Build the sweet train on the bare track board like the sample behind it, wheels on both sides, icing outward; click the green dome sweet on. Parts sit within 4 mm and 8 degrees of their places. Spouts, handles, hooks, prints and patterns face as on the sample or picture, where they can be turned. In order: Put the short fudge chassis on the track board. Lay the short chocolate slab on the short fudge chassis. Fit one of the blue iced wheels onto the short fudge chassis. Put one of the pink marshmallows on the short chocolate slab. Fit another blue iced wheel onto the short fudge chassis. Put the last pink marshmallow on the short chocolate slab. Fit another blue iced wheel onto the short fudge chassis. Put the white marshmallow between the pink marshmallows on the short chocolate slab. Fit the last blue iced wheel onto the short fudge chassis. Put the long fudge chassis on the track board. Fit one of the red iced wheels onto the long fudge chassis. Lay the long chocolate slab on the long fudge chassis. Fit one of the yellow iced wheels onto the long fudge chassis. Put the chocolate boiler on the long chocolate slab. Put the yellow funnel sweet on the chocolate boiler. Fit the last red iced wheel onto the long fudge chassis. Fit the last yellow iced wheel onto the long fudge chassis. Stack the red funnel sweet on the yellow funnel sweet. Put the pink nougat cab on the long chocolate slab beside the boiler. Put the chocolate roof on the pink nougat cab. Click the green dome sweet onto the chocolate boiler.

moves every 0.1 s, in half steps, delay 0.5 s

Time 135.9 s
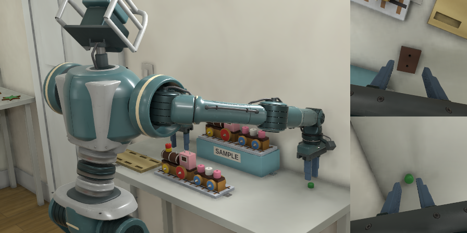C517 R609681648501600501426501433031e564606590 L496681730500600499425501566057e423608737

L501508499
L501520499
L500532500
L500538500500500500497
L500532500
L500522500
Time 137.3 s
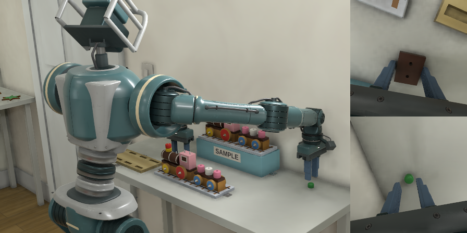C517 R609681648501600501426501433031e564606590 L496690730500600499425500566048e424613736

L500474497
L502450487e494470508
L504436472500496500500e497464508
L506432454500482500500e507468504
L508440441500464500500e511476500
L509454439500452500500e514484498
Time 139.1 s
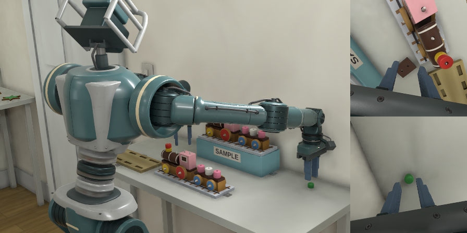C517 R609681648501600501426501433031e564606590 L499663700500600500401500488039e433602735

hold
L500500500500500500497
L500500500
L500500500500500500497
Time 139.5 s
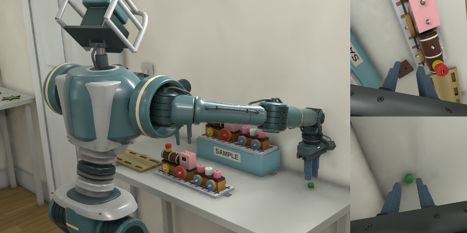C517 R609681648501600501426501433031e564606590 L500663700500600500401500486033e433602735

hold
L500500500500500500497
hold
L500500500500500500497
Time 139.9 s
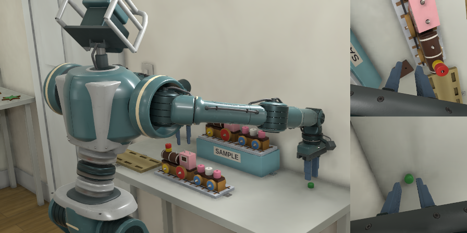C517 R609681648501600501426501433031e564606590 L500663700500600500401500485027e433602735

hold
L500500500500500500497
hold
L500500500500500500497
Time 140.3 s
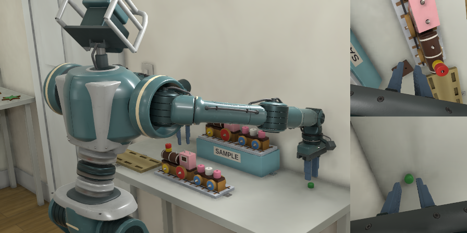C517 R609681648501600501426501433031e564606590 L500663700500600500401500485021e433602735

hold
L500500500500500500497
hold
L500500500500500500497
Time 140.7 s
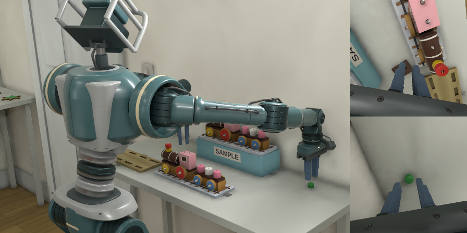C517 R609681648501600501426501433031e564606590 L500663700500600500401500485015e433602735

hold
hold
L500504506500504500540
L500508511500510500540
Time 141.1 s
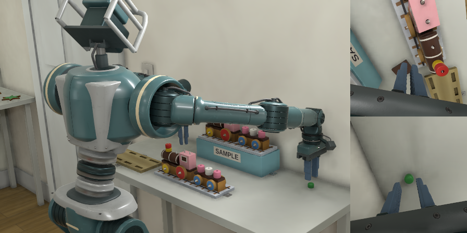C517 R609681648501600501426501433031e564606590 L500663700500600500401500485008e433602735

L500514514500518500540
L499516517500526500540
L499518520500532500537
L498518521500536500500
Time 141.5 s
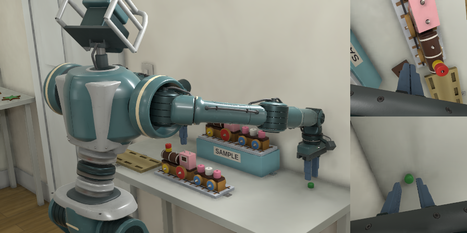C517 R609681648501600501426501433031e564606590 L500663700500600500401500485000e433602735

L498518521500538500500
L498520521500538500500
L498520521500538500500
L498520521500540500500
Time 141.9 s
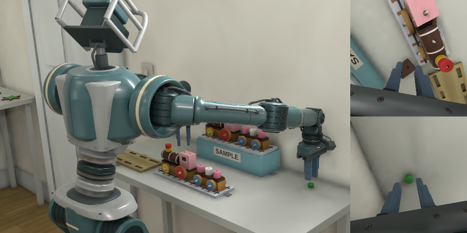C517 R609681648501600501426501433031e564606590 L499666703500600500400500500034e431603735

L499520523500540500500
L498522524500536500500
L498532530499526499500
L499540534499514499500
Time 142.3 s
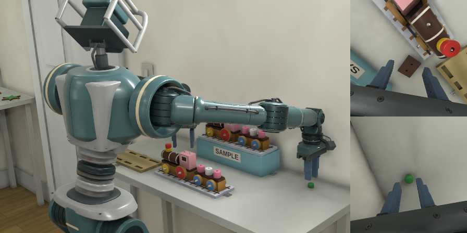C517 R609681648501600501426501433031e564606590 L499670707500600499404500527058e430605736

L499538525
L500526511
L499514501
hold
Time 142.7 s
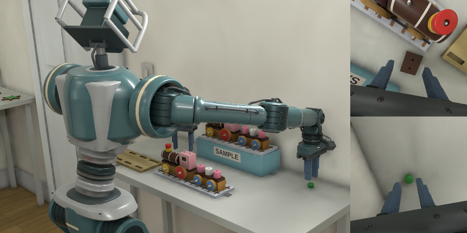C517 R609681648501600501426501433031e564606590 L499674712500600499414500552058e428607736

hold
L500500500
L500502500
L500508500501500501500e507494499
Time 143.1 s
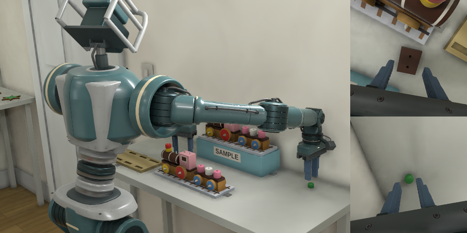C517 R609681648501600501426501433031e564606590 L498681716500600499416501555058e427610736

L500518500
L503530500
L500538500500500500497
L500532500
L500522500500500500497
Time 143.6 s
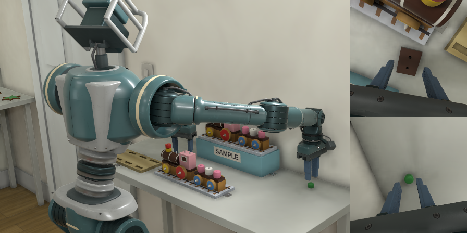C517 R609681648501600501426501433031e564606590 L498682716500600499416500555058e428610736

L500512500
L500504500500500500497
hold
L500500500500500500497
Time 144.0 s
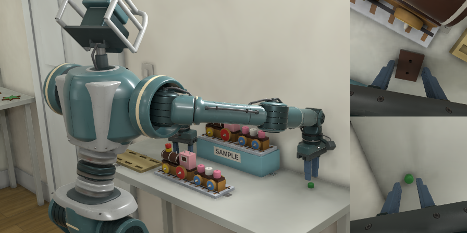C517 R609681648501600501426501433031e564606590 L498689717500600499416500555055e429612735

hold
L500500500500500500497
hold
hold
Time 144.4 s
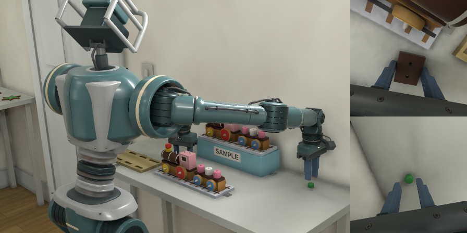C517 R609681648501600501426501433031e564606590 L499690717500600499416500555049e429613734

L500488500
L500472500
L502446493
L502428482500498500500
L504420466500486500500
L504426455500474500500
L504444455500462500500e519476496
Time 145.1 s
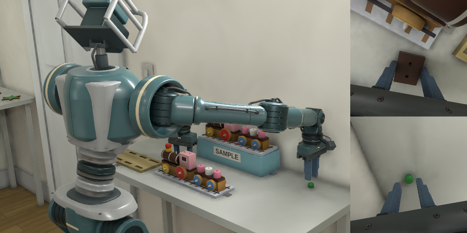C517 R609681648501600501426501433031e564606590 L499689716500600499416500555047e429612735

L504462461500454500500e516482496
L504472463500450500500e517486495
L503476462500450500500
L504476461500450500500
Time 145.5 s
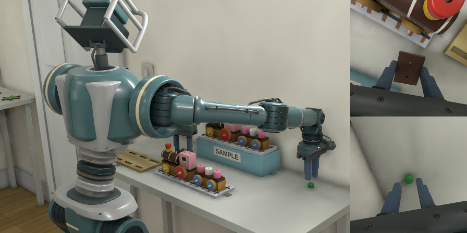C517 R609681648501600501426501433031e564606590 L499674712500600499413500549047e429606736

L504478461500450500500
L504478461500450500500
L504478461499450501500
L504478461500450500500
